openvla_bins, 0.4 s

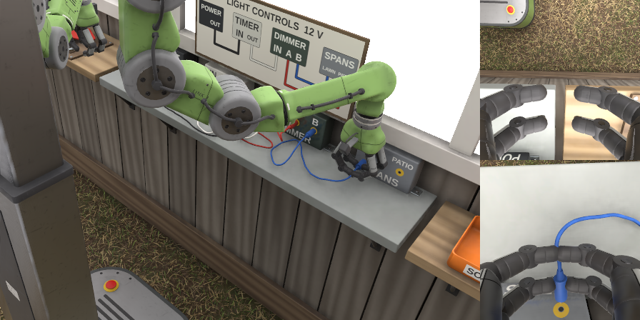R 270 29 1166, -1 74 67, -76 -44 48, 0, tips 19 -6 129, 18 3 129, -18 12 130, -18 -12 129. L -448 -316 1457, -7 79 61, -76 -44 47, 25, tips 18 21 131, 18 -21 131, -18 -21 131, -18 21 131. Base. Camera 760, 7 -79 -61

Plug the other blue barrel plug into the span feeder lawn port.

134 124 134 125 128 128 0 128 129 129 128 128 128 128 128 128 128 128 128 128 128 128 128 128 128 52 128 128 128 128 128 128 128 128 128 128 128 128 128 128 128
